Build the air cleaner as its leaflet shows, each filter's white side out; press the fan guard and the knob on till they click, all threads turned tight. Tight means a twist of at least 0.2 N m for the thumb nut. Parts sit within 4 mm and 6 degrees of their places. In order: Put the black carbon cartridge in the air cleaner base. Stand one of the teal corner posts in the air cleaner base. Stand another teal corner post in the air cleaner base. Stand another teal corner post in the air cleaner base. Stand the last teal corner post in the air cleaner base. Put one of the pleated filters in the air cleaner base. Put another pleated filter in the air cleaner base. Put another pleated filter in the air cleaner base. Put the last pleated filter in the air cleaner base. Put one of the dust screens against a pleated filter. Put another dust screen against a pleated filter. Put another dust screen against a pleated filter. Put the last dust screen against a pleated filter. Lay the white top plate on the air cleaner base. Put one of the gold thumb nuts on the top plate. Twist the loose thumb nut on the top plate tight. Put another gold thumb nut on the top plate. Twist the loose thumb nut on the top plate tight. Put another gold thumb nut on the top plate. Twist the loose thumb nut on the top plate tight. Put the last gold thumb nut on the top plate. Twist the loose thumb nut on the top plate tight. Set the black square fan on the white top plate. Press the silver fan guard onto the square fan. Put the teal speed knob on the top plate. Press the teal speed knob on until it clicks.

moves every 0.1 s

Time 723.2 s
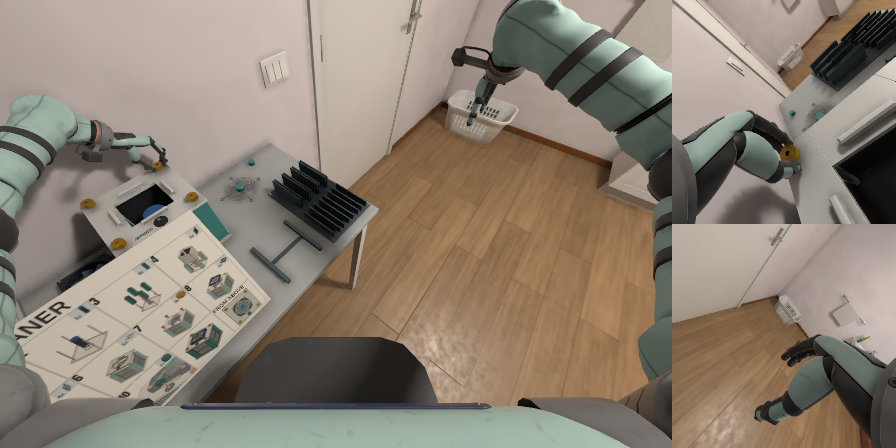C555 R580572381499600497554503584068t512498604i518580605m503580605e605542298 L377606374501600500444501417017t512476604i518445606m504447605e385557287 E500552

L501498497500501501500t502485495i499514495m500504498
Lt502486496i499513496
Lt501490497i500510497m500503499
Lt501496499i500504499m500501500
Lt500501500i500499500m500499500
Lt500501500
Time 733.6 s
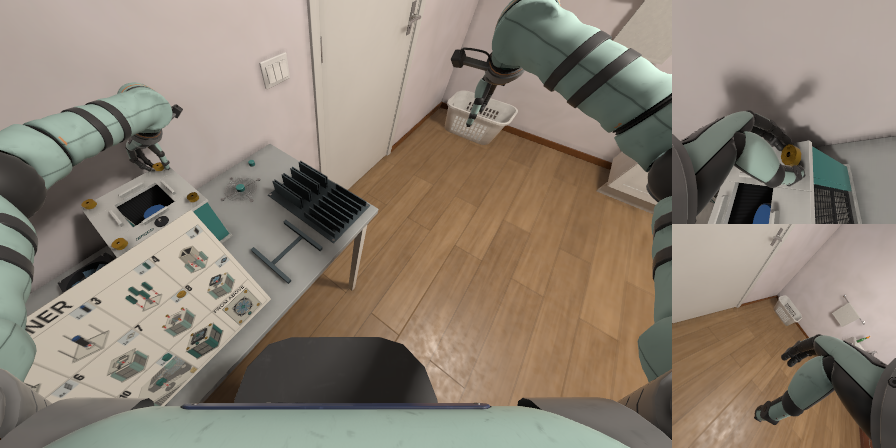C555 R580572382499600497554503584068t512498604i518580605m503580605e605542299 L377607375500600500600500492033t513484604i518438606m503437605e396548299 E500552

hold
Lt500495500i500507500m500506500
Lt500496500m500506500
Li500502499
Lt500499500i500504499m500501500
Lt500493498i499507498m500501499
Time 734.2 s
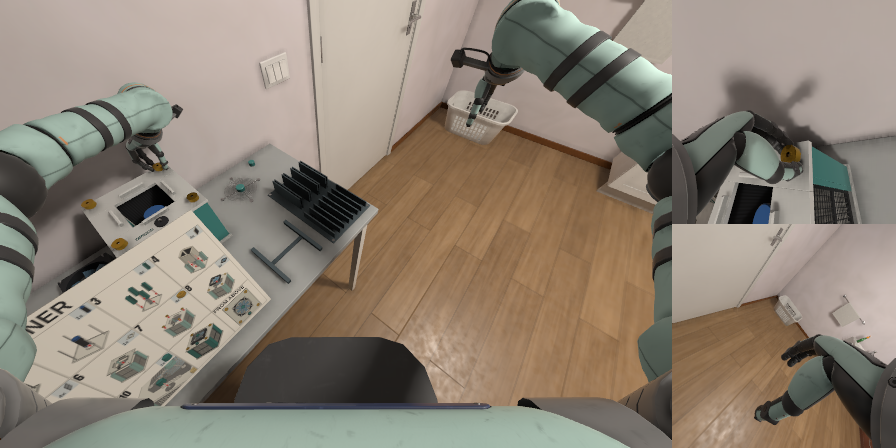C555 R580573381499600497554503584068t512498604i518580605m503580605e605542299 L377607375500600500600500492021t513479605i518444606m503445606e396548299 E500552

Lt501487496i499510497m500503498
Lt501486496i499511497m500504498
Lt501486496i499512496m500505498
L501498498500507500500
L501499498500523500500t501486496e483494487
L501499497500537500500t501484495i500513496
L500498497500546499500t501483495i500514496
